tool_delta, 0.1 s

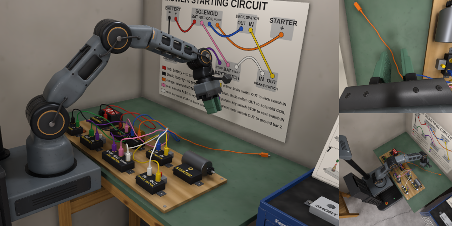R 180 420 1188, 33 90 -27, -62 -1 -79, 22. Base. Camera 1448, 2 35 94, 100 -4 0

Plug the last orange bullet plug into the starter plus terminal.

R537460530510526485500 B500500500
